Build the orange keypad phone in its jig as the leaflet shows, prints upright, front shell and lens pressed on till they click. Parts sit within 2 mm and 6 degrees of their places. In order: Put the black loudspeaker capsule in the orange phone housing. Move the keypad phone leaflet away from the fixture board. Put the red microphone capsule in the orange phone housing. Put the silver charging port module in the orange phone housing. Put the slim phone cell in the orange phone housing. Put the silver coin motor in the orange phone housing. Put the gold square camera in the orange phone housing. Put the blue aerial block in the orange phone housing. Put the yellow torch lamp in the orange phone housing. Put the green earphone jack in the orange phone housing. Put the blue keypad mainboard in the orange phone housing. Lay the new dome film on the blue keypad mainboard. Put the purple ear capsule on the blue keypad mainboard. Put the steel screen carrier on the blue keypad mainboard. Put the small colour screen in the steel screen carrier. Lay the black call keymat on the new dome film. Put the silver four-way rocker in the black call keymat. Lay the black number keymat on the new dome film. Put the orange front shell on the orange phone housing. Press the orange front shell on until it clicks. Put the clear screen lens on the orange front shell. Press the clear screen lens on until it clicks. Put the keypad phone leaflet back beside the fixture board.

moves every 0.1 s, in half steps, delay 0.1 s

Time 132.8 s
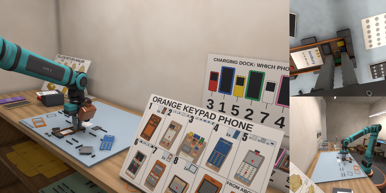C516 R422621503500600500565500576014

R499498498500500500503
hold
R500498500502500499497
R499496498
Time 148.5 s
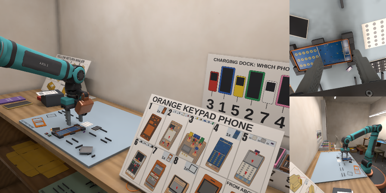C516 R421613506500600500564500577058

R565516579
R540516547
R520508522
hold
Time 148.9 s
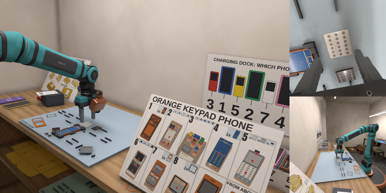C516 R431616519500600500562501579058

hold
R500498500
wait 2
R500510500
R503520500
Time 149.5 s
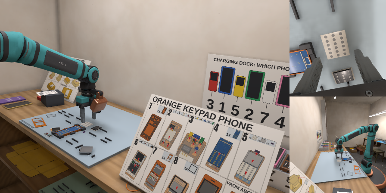C516 R432616519500600500562500579058

R503528500
R501528502
R500522500
R500514500
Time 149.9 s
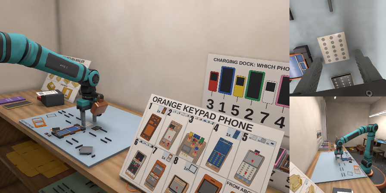C516 R432621520500600500562500579058

hold
R499502498
R499500498
R499500498500500500485
hold
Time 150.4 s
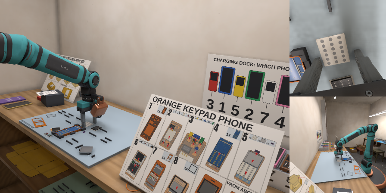C516 R432622520500600500562500578058

hold
hold
hold
hold
R499498498
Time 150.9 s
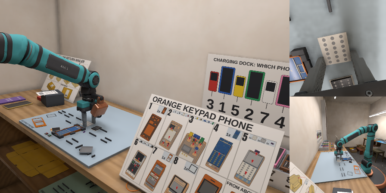C516 R432622520500600500562500578045

hold
hold
hold
hold
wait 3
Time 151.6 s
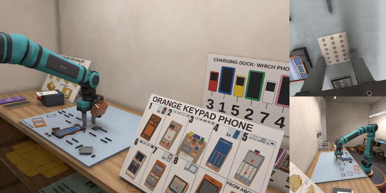C516 R432622520500600500562500578043

R499498498500500500515
hold
R500500497
hold
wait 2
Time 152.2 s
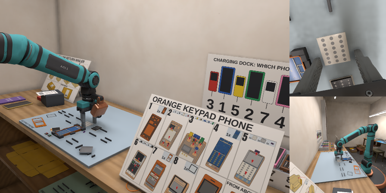C516 R432622520500600500562500579058

R499498498
R496498498500502500500
R495498497
R495500497500502500500
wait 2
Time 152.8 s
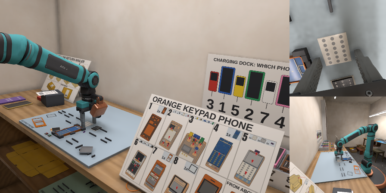C516 R432622520500600500563500578058

R499500498500500500484
hold
hold
hold
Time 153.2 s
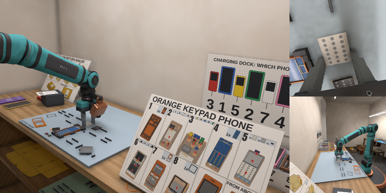C516 R432622520500600500563500578042

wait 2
R499500498
R499498498
R499496498
R499494498502500499516
R499492498
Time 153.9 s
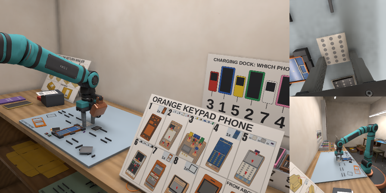C516 R432622520500600500563500578042

R499492498
hold
hold
R500496497
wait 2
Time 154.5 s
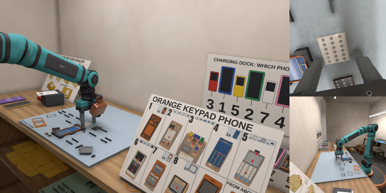C516 R432621519500600500563500578058

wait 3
R500484497
R500472497500498500500
R500472497
hold
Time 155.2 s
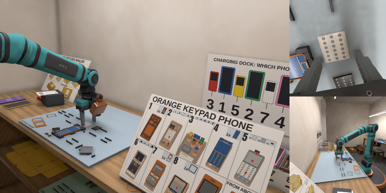C516 R432619519500600500563500578058

hold
hold
R500514500500502500500
R498528501500504500500
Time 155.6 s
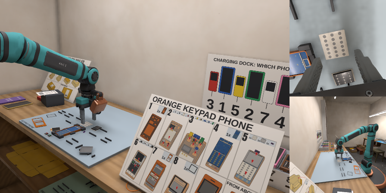C516 R432617519500600500562500578058

R498530501
R498520501
R499508498
R499502498
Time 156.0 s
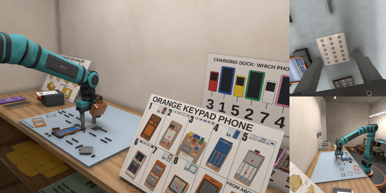C516 R432622520500600500563500577058

R499500498
R499500498500500500485
hold
hold
hold
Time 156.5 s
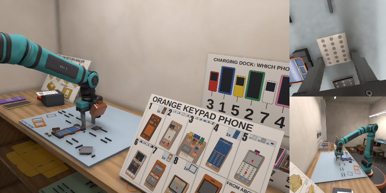C516 R432622520500600500563500577046

hold
hold
R500500500500500500512
hold
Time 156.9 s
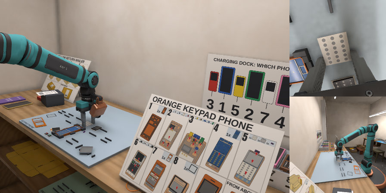C516 R432622520500600500563500577046

R500498500
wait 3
R497498497
R496498495
R493498495
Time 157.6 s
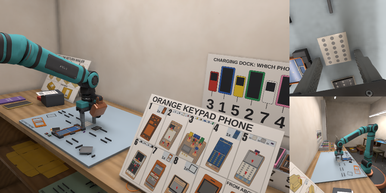C516 R432622520500600500563500577058

R495500497
hold
hold
R499500498500500500485
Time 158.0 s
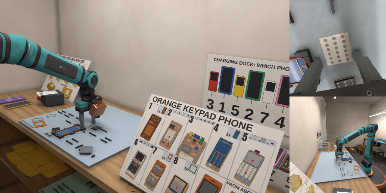C516 R431622519500600500563500577058

hold
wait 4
R499498498
R497492497
R494472492500494500500
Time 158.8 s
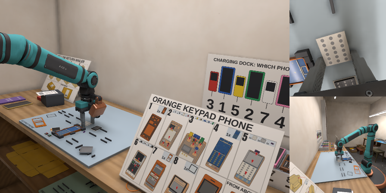C516 R431622519500600500563500577046

R488452482500484500500
R471446461500454500500
R456452443500424500500
R452468436500398500500
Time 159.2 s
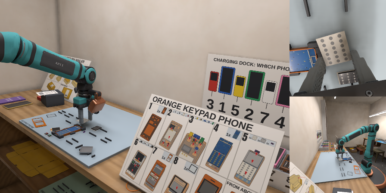C516 R428616516500600500551500586046

R454482440501384502500
R459494446501378502500
R460498449500378500500
R460502446500380500500
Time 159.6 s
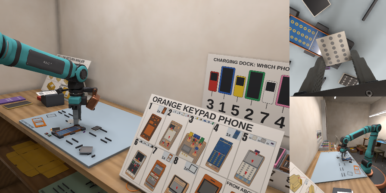C516 R421613506500600500487500599046

R459510446500386500500
R459520446500408500500
R463530453500432500500
R474524468500462500500
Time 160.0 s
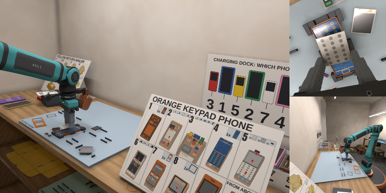C516 R414615497500600500432500574046

hold
hold
R499498496
hold
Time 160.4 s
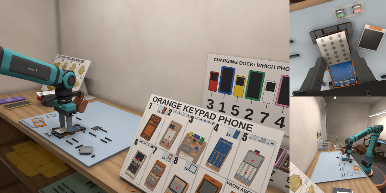C516 R412618495500600500424500565046

hold
R499498498500498500500
R500500500503500500500
R501502502516506494500
R503504503528512487500
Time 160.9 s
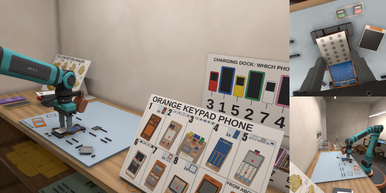C516 R412618494500600500424500565046

R501502502526510488500
R500502500517506492500
hold
hold
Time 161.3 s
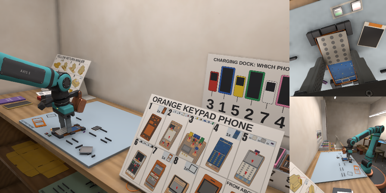C516 R412619495506599513427496568046

R500500497
R499500493
hold
hold
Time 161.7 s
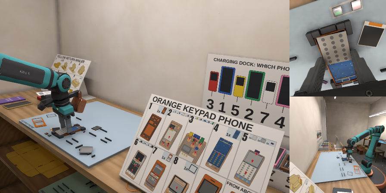C516 R412619495506599514427495569046

R499500499496500498500
R499502499492500500500
R499502499489500500500
R499502499490500501500
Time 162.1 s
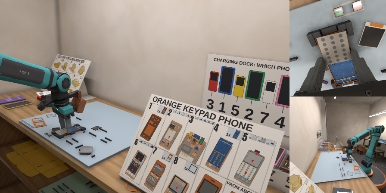C516 R412619495507599512427497569046

R499500499493500501500
R499500499496500501510
R499498499497500500504
hold
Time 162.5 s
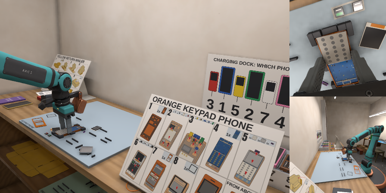C516 R412619494506600507427500569056

hold
hold
R499496499
R499494499
R499490499
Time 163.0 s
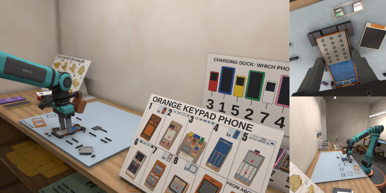C516 R412619494507600506427500569050

R499486499
R499484499
R499482499
hold
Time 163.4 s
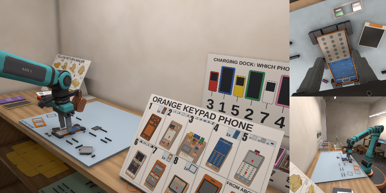C516 R412617494507600506427500569050

hold
hold
hold
R503502483496496504460
R507506466491494508460
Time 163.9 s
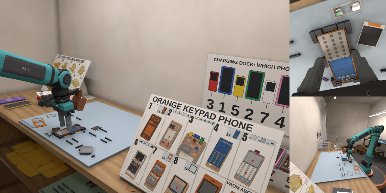C516 R412616494506600506427500569050

R508512459490492510460
R507516461490492509475
R506514473
R502510485
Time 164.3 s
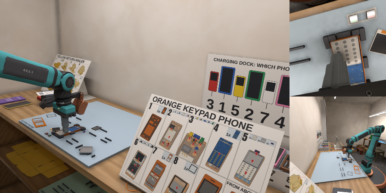C516 R413619488501600501424500565000

hold
hold
hold
R496500498
R494500500
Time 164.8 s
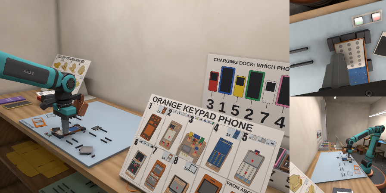C516 R414619487500600500424500565000

hold
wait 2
R497498500
R497494500
R497490500
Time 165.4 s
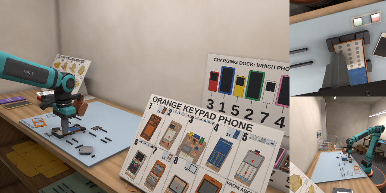C516 R413619487500600500424500565000

R499486498500500500524
R502482499
R503480497
R503484497
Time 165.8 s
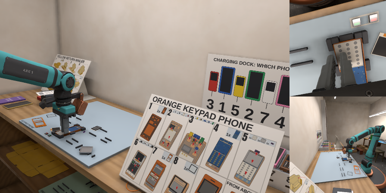C516 R413618487500600500424500565021

hold
hold
hold
R500510500500500500476
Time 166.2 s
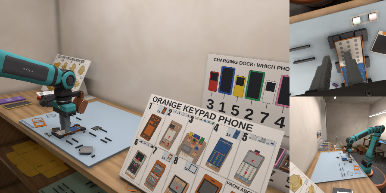C516 R413616487500600500424500565024

R499520498
R499522498
R499514498
hold
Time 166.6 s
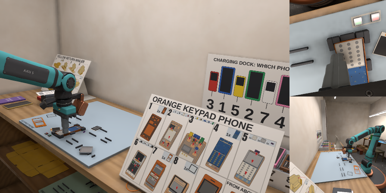C516 R413619487500600500424500565000

hold
R499500498
R497500500
hold
R496500498
R496500498
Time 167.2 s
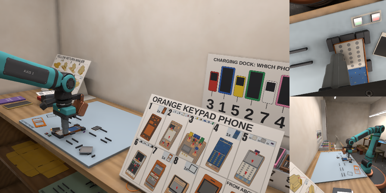C516 R413620487500600500424500565000

hold
R499496498
R499492498
R499488498
R500486500501500502524
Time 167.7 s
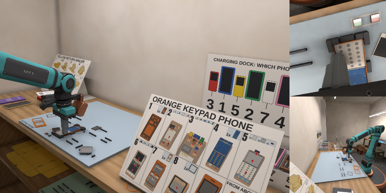C516 R413619487500600500424500565000

R502482499
R504480499
R503484497
hold
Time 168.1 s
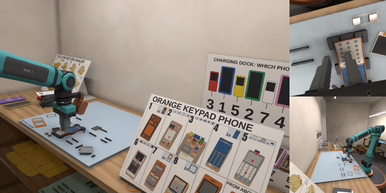C516 R413617487500600500424500565024

hold
hold
R523490512499480498490
R548482525500458500500
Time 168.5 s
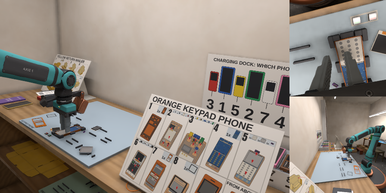C516 R414616487500600500424500565024

R566484537500428500500
R573492539500412500500
R569502535500416500500
R562508532500434500500
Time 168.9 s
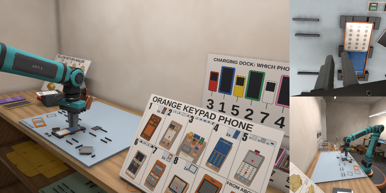C516 R423614493499600500407500536014

R542508521500460500500
R522504511
R506500501502494498500
hold
